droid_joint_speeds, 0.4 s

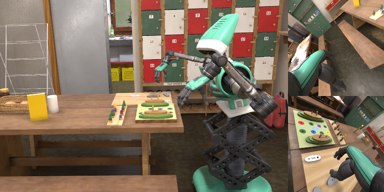R joints 133 108 -104 115 106 -73 -29, 424 -414 161, 1 0 -100, 80 61 1, 43, tips 15 21 124, 24 78 125, 6 79 125, -10 40 65, -22 39 59. L joints -26 71 85 105 88 -99 -4, 374 544 285, -1 0 -100, -100 0 1, 96, tips 15 12 123, 21 -106 124, 4 -106 125, -13 -107 122, -28 -104 102. Torso joints 151. Base. Camera 626 1753 693, -3 -96 -29, -100 4 -3

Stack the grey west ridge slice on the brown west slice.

[-0.09, 0.54, -0.07, 0.00, -0.54, 0.24, 0.41, 0.46, 0.000, 0.000, 0.000, -0.001, -0.008, -0.001, 0.000, -0.007, 0.000, 0.000, 0.000, 0.000, 0.000, 0.000, 0.000, 0.00, 0.00, 0.00, 0.00, 0.00, 0.00, 0.00, 0.00, 0.000, 0.000, 0.000, 0.000, 0.000, 0.000, 0.000, 0.000, 0.000, 0.000, 0.000, 0.000, 0.000, 0.000, 0.000, 0.001, 0.000, 0.000, 0.000]
